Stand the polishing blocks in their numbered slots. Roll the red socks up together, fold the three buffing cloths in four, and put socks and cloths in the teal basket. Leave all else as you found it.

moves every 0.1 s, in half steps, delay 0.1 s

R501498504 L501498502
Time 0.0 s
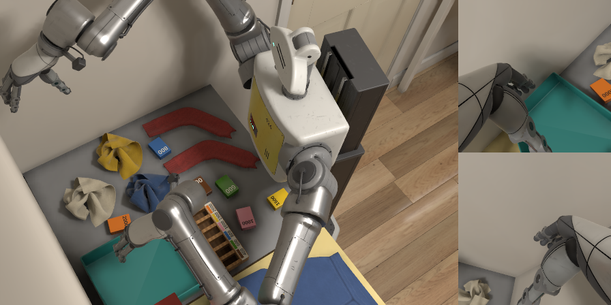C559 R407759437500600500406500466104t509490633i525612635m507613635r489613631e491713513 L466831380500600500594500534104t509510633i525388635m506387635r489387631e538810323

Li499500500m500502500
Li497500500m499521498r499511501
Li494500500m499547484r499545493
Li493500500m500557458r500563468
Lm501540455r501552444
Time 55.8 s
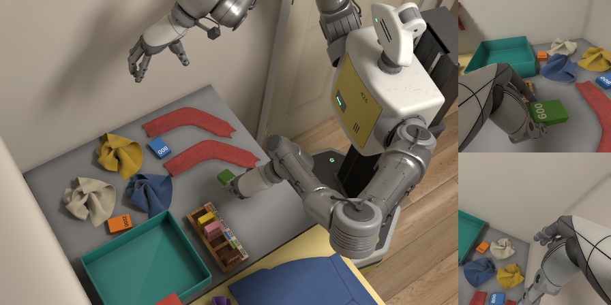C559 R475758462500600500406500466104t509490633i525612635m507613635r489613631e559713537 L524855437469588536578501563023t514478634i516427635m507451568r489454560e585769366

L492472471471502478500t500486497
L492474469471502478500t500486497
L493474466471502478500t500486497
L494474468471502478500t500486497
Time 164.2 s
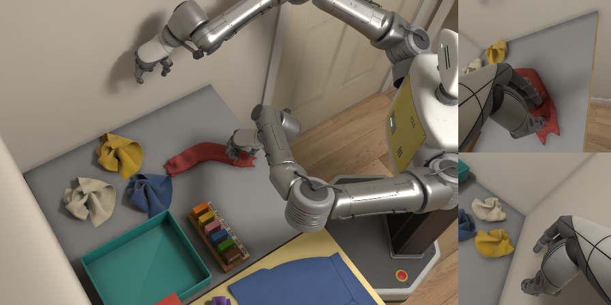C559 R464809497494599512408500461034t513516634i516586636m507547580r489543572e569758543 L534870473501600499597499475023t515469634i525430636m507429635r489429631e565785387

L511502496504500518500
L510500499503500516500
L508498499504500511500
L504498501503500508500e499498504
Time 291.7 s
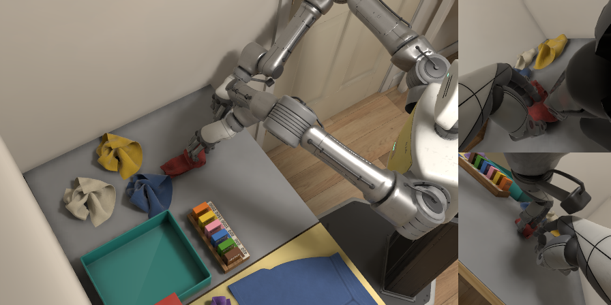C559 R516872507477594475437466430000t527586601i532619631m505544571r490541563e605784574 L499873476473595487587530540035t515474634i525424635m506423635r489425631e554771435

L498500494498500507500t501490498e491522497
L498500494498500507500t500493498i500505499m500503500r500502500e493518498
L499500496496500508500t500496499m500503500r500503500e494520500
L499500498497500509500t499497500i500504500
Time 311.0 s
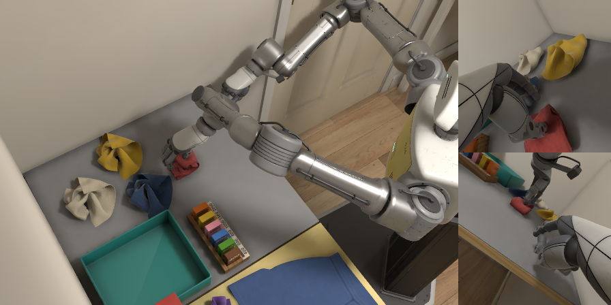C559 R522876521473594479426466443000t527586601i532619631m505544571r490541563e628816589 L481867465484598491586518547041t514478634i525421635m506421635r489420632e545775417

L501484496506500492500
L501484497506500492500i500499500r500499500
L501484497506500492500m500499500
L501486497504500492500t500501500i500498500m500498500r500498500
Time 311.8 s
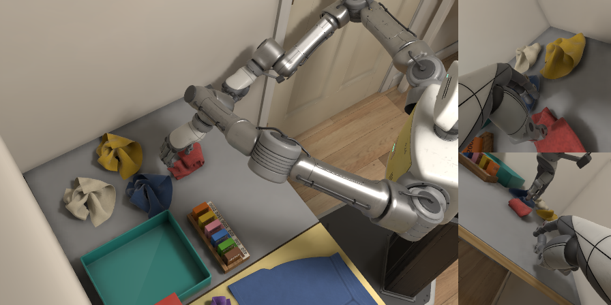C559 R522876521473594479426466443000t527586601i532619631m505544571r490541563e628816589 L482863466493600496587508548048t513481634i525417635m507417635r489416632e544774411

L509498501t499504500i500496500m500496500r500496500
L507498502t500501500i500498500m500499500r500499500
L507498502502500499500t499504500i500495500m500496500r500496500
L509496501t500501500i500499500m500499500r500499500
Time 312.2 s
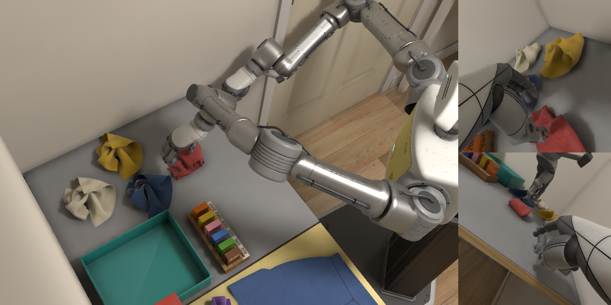C559 R522875521473594479426466443000t527586601i532619631m505544571r490541563e628816589 L483863467493600496587508548054t513484634i525414635m507414635r489413632e545773412

L508496499t499504500i500496500m500496500r500496500
L508496499t500501500i500499500m500499500r500499500
L509498501t499504500i500496500m500496500r500496500
L509498501t500501500i500499500m500499500r500499500
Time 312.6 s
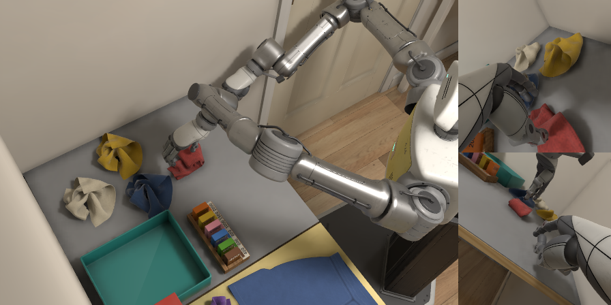C559 R522875521473594479426466443000t527586601i532619631m505544571r490541563e628816589 L485862467494600497587507548061t512487634i525411635m507411635r489410632e545772412

L507496502t499504500i500496500m500496500r500496499
L507496502t500501500i500499500m500499500r500499499
L509496501t499504500i500496500m500496500r500496500
L509498501t500502500i500499500m500499500r500499500
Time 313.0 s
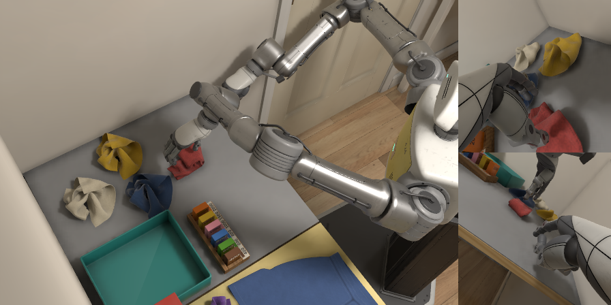C559 R522875521473594479426466443000t527586601i532619631m505544571r490541563e628816589 L486862468494600497587507548067t512490634i525407635m507408635r489407631e545772412

L509498501t499505500i500496500m500496500r500496500
L509498501499500498500t499507500i500494500m500493500r500493500
Li500494500
hold
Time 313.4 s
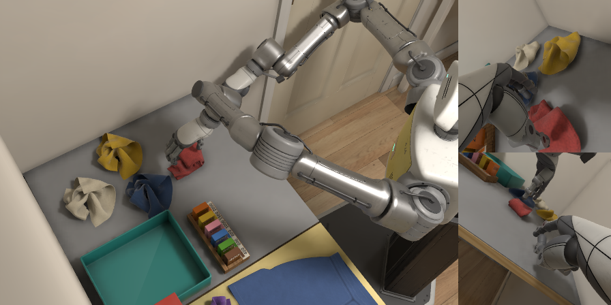C559 R522875521473594479426466443000t527586601i532619631m505544571r490541563e628816589 L487862469494600496587507548079t511497634i525401635m507401635r489401631e545772413

hold
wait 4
L506498500501500502500i499501500r500502500
L511498502501500504500t500495500i499504500m500502500r500503500
L515498506t500499500i500502500m500501500r500501500
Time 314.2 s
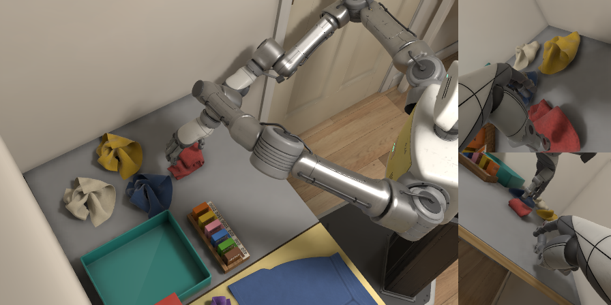C559 R522876521473594479426466443000t527586601i532619631m505544571r490541563e628816589 L488862469494600497587507548083t510499634i525400635m507399635r489400631e545772413

L513498506t500497500i500502500m500503500r500502500
L512498504500498500500t500497500i500503500m500502500
L514498504499498503500t500500499i500502500m500501500
L514498504t500501500r500502500
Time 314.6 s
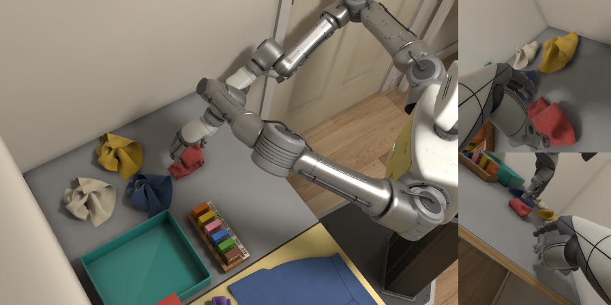C559 R522876521473594479426466443000t527586601i532619631m505544571r490541563e628816589 L490862471493600497587508549076t511495634i525404635m507402635r489402631e546771414

L514498504t500495500i500503500m500503500r500503500
L512500504500498500500t500498500i500501500m500501500r500501500
L514500504t500499500i500501500r500502500
L514500504498498501500t500496500i500503500m500502500
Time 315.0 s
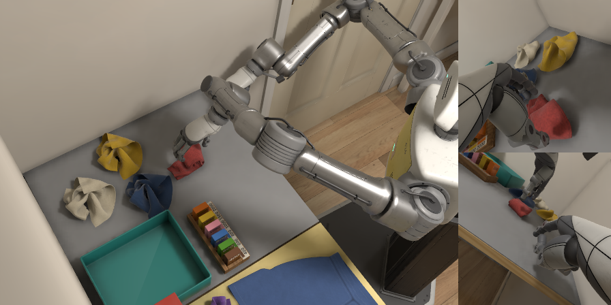C559 R522875521473594479426466443000t527586601i532619631m505544571r490541563e628816589 L493862472492600496586509550072t512493634i525406635m507403635r489404631e547770416

L514498504499498503500t500498500i500501500m500501500
L512500504t500499500i500501500r500502500
L512500504t500495500i500504500m500502500r500503500
L511504502497500503500t500499500i500501500m500501500r500501500
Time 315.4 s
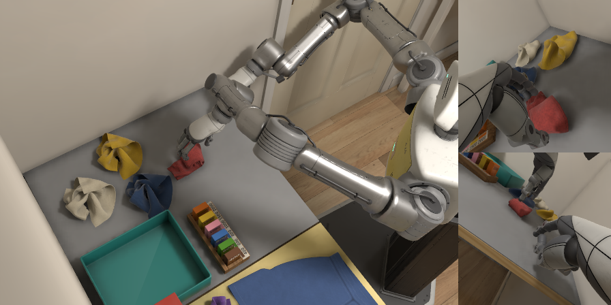C559 R522875521473594479426466443000t527586601i532619631m505544571r490541563e628816589 L495862473491599495586511550069t512491634i525408635m507405635r489406631e547770418

L509506501496500508500t500498500i500501500m500505500r500502500
L507510502495500510500t500497500i500502500m500501500
L508510504495500510500t500492500i500505500m500502500r500503500
L509510503495500510500t500499500i500501500m500502500r500502500e509508533
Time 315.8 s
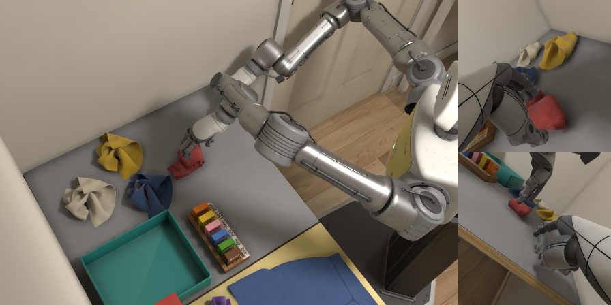C559 R522875521473594479426466443000t527586601i532619631m505544571r490541563e628816589 L496864474485599492585516550062t512487634i525411635m507408635r489409631e548770421

L509510501495500510500t500498500i500502500r500502500
L509510501495500510500t500503500i500499500m500503500
L509512501492500509500t500501500i500501500r500502500
L507512502493498511500m500503500
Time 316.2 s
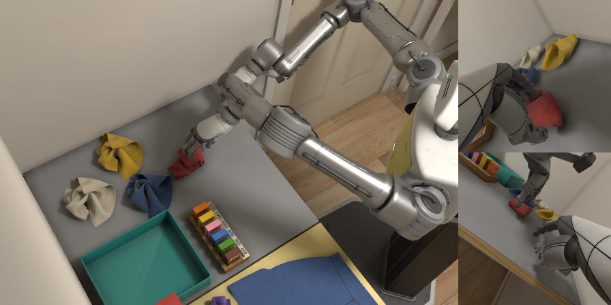C559 R522875521473594479426466443000t527586601i532619631m505544571r490541563e628816589 L498866475479597489584523549057t513485634i525413635m507410635r489411631e550771426

L507512502493498511500t500499500
L509512501493500511500t500497500i500502500m500501500r500501500
L509510501495500510500t500492500i500504500m500502500r500503500
L504510501t500498500i500502500m500503500
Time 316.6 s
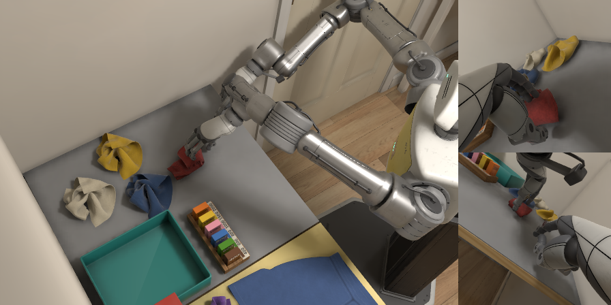C559 R522876521473594479426466443000t527586601i532619631m505544571r490541563e628816589 L499869475472594484581533548054t513484634i525414635m507413636r489412631e552774432

L501508497500500500500t500498500i500502500r500505500
L499504496t500502500i501500500r500501500
hold
L501498497
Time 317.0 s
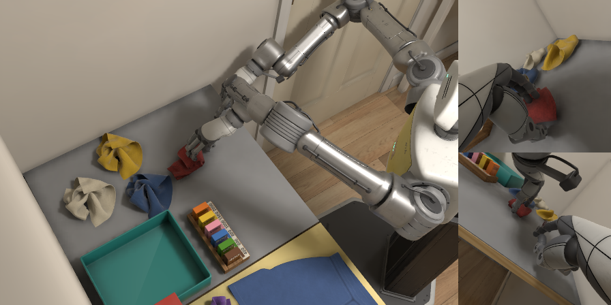C559 R522876521473594479426466443000t527586601i532619631m505544571r490541563e628816589 L499871475471594483581534548050t513482634i525416635m506415636r489416631e552775433

hold
Li499500500
hold
Lm500501500
L501500497502500499500t500498500i500501500r500503500
L499504498503500497500t500494500i500503500m500502500r500506500
L499508496503500495500t500499500i500501500m500502500r500501500
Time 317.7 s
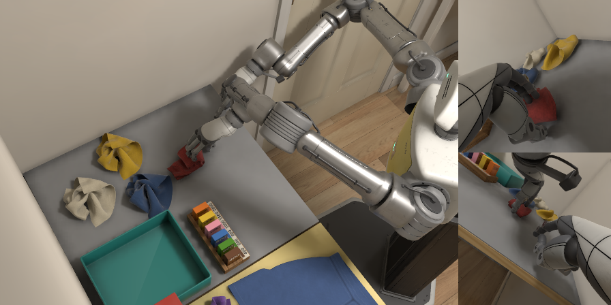C559 R522875521473594479426466443000t527586601i532619631m505544571r490541563e628816589 L499871475471594484581533549049t513481634i525417635m506416636r489417631e552775433

L499508496503500495500t500500499m500501500r500502500
L499506496t500496500i500503500m500502500r500504500
L498504494501500502500t500499500i500502500r500502500
L498502494497500505500t501496500i500505500m500505500r500504500
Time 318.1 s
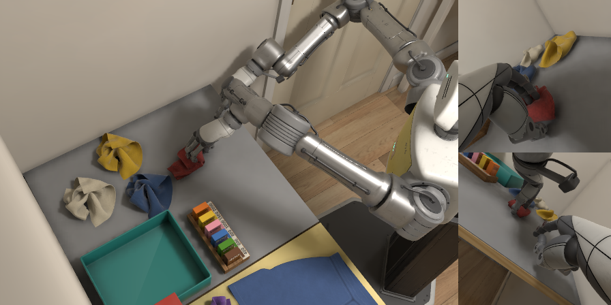C559 R522875521473594479426466443000t527586601i532619631m505544571r490541563e628816589 L498873475474595485582530549043t514478634i525419635m506419635r489422631e551776432

L498500494t501496500i500505500m500505500
L497500497497500505500i500505500m500505500r500505500
L496500495496500506500t500497500i500505500m500505500
L499500496496500508500t500497500i500505500m500505500r500504500
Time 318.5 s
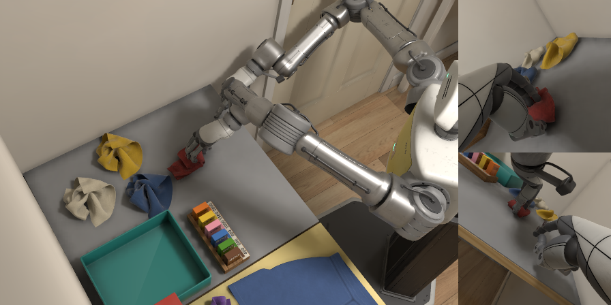C559 R522876521473594479426466443000t527586601i532619631m505544571r490541563e628816589 L497873475470594483581534548033t515474634i525425635m506424635r489426631e552777433

L499500496496500508500t500497500i500504500m500505500e501516508
L499500496494500508500t501497500i500505500m500505500r500504500
L498500494494500508500t501496500e497520505
L499500496496500508500i500505500m500506500r500505500e494522500
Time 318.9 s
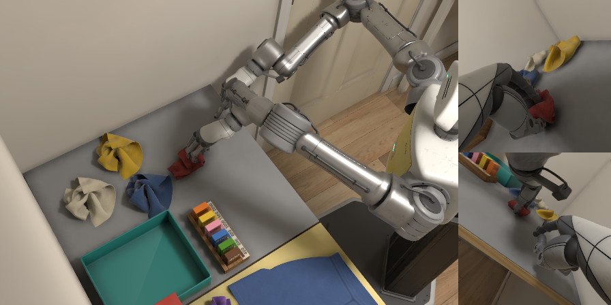C559 R522876521473594479426466443000t527586601i532619631m505544571r490541563e628816589 L496873474465592480579540547024t515470634i525430636m506430636r489430631e552779435

L498500494t501497501i500505500r500505500
L498500494t501496501i500506500m500506500r500505500e494514494
L498500494t501495500i500506500m500506499r500505500e494514494
L499500496t501493499
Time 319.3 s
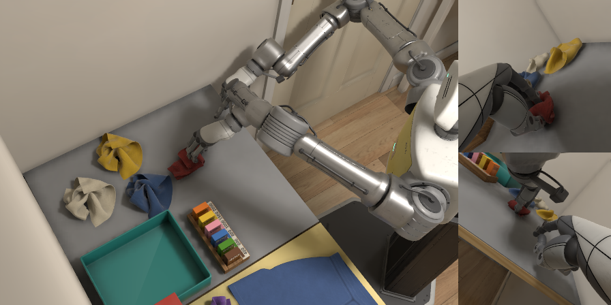C559 R522875521473594479426466443000t527586601i532619631m505544571r490541563e628816589 L496873473463591479578542547016t516467635i525436636m506435636r489436632e551781434

Lt501496499m500502499r500503500
Lt501492498i499505498m500503499r500506500
Lt501488497i499507497m500505498
Lt501487496i499508497
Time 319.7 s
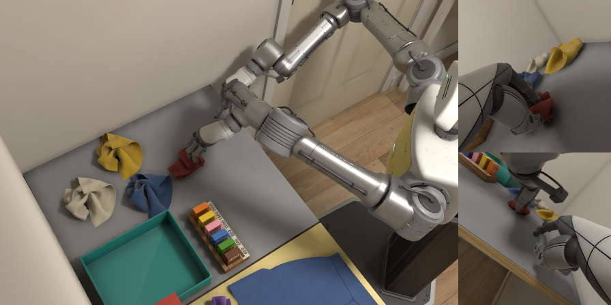C559 R522875521473594479426466443000t527586601i532619631m505544571r490541563e628816589 L495873473463590479578543547011t516464634i525438636m507437636r489441632e551781433

Lt501487496
Lt501488496
Lt501489497
Lt501489497
Lt501489497
Lt501488496m500505498
Lt501488496r500502499
Lt501488496
Lt501488497m499505498
Lt501488497
Lt501488497
Lt501488496
Lt501488496
Lt501488496
Lt501488496
L501496497503500497500t501488496
L499490498506500487500t501488496
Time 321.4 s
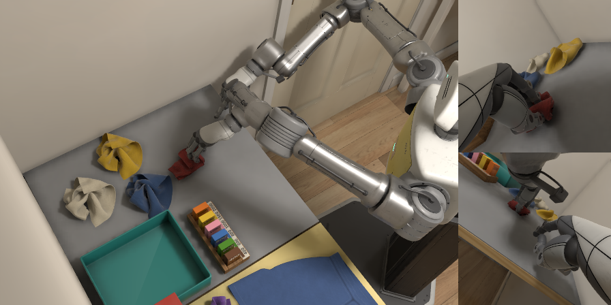C559 R522875521473594479426466443000t527586601i532619631m505544571r490541563e628816589 L495873473463591479578542546009t516463634i525439636m506437636r489443632e551781433

L497486497511500482500t501488496
L496484493512500479500t501488496
L496484493514502478500t501488496m500505498
L496482495514500478500t501488496
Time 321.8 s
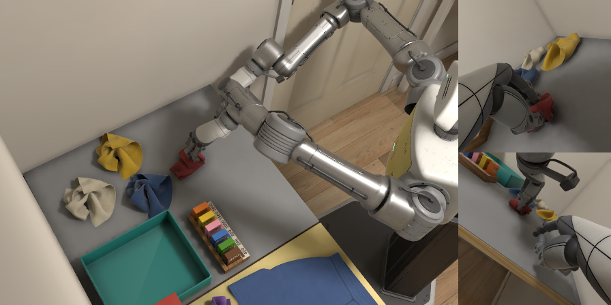C559 R522876521473594479426466443000t527586601i532619631m505544571r490541563e628816589 L495871473475596485582529549008t516463634i525439635m506438636r489443632e549779427

L496484495514500478500t501488497
L493486492515500476500t501488497
L490488491515500476500t501488497
L490490491516500473500t501487496i499507498r500502500
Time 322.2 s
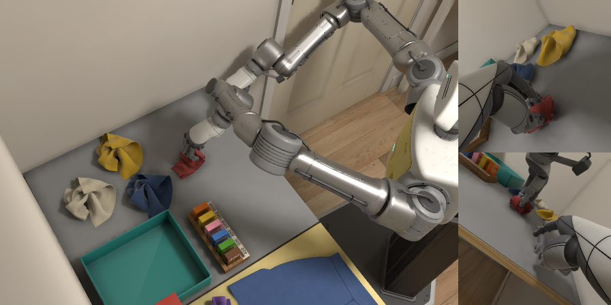C559 R522875521473594479426466443000t527586601i532619631m505544571r490541563e628816589 L494868473491599495586510551008t516463635i525439635m507438635r489443631e545777418

L490492491516500473500t501487496
L492490490517500475500t501487496
L492490490515500476500t501487496
L490490491515500476500t501487496m500505499
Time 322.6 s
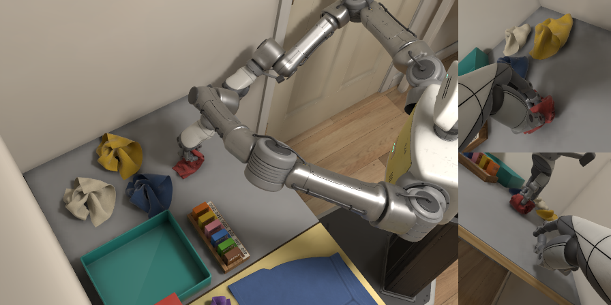C559 R522875521473594479426466443000t527586601i532619631m505544571r490541563e628816589 L493867472509599505585490551008t516463635i525440635m507438635r489445632e542779409

L490494491515500476500t501487496
L490496491514500478500t501486496i499507498m500505498
L490498489513500481500t501486496
L490498489513500481500t501486496
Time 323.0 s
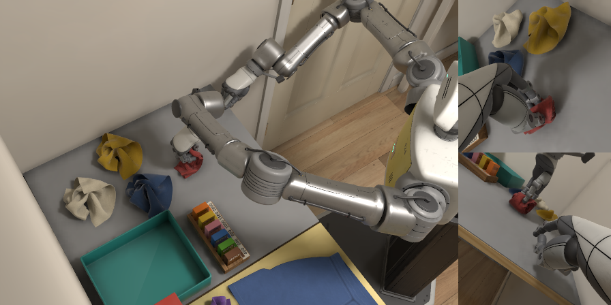C559 R522876521473594479426466443000t527586601i532619631m505544571r490541563e628816589 L491866471525596515582471549008t516464635i525440636m507439636r489445632e540783402

L490500489513500481500t502485495r500502500
L490500489513500481500t502485496
L490500489513500481500t502485496
L490500489513500481500t502485496
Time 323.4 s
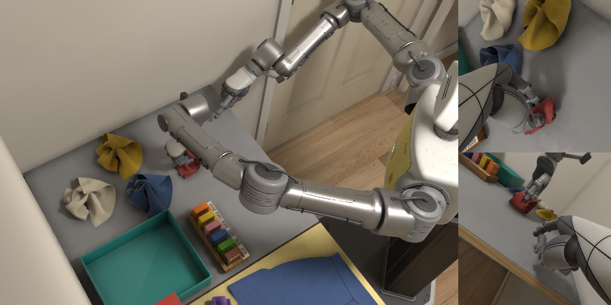C559 R522875521473594479426466443000t527586601i532619631m505544571r490541563e628816589 L489866469538590522577456546008t516464635i525441636m507439635r489446632e539788399

L490500489511500484500t502485495i498507497m499505498
L490502489507500489500t502485495
L492504490506500492500t502485495
L492506490504500494500t502485496i499507498
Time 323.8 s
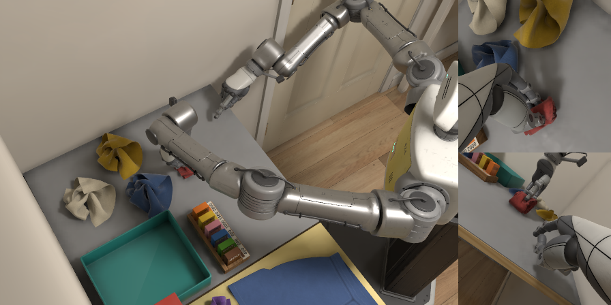C559 R522875521473594479426466443000t527586601i532619631m505544571r490541563e628816589 L487866468547584528572445543007t516464635i525441635m506440635r489446632e538794398

L492506488504500494500t502485496
L490506489504500494500t502485496
L490506491504500494500t502484495
L493506492501500497500t502484495
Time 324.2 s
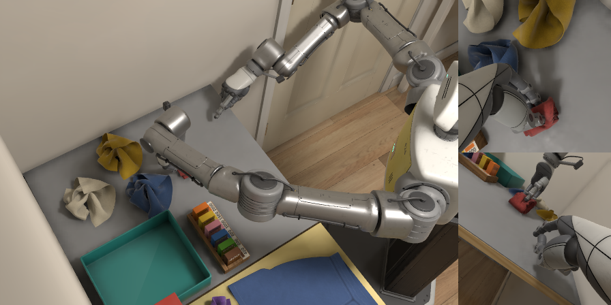C559 R522875521473594479426466443000t527586601i532619631m505544571r490541563e628816589 L485867466550581530570441541007t516464635i525442636m506440635r489446632e538797398

L495506491t502484495
L495506491499500503500t502484495
L495506491t502484495
L498502494t502484495
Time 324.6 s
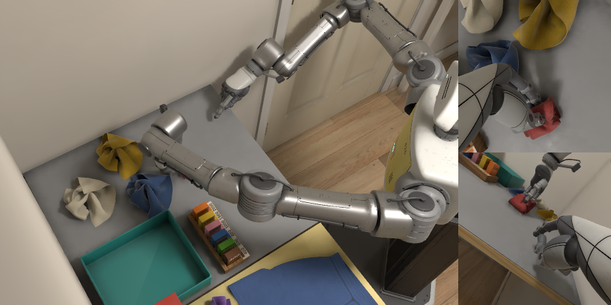C559 R522875521473594479426466443000t527586601i532619631m505544571r490541563e628816589 L483869465551581530570441541007t516464635i525441636m506440635r489446632e538799399

Lt502484495
Lt502484495
Lt502484495
Lt502484495
Lt502484495
L503498497499500503500t502485496i499506498m500505499
L503496497t501490497i499503498m500502499r500497500
